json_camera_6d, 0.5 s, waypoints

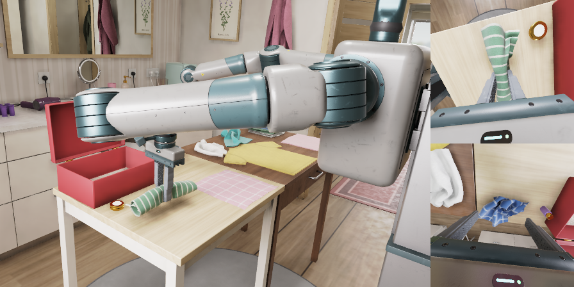R -171 -52 1473, -26 87 42, -59 20 -78, 128. L -163 163 1058, -7 95 31, -76 -25 60, 28. Base. Camera 534, 7 -95 -30
{"right": {"position": [-0.171, -0.052, 1.473], "rotation": [0.762, 0.452, -0.464, -0.593, 0.197, -0.781], "gripper": 0.128}, "left": {"position": [-0.163, 0.163, 1.058], "rotation": [-0.651, 0.189, -0.735, -0.756, -0.253, 0.604], "gripper": 0.028}, "base": [0.000, 0.000, 0.000]}

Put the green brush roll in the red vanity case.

{"right": {"position": [-0.171, -0.053, 1.473], "rotation": [0.762, 0.452, -0.464, -0.593, 0.197, -0.781], "gripper": 0.128}, "left": {"position": [-0.163, 0.153, 1.056], "rotation": [-0.650, 0.188, -0.736, -0.756, -0.252, 0.604], "gripper": 0.026}, "base": [0.000, 0.000, 0.000]}
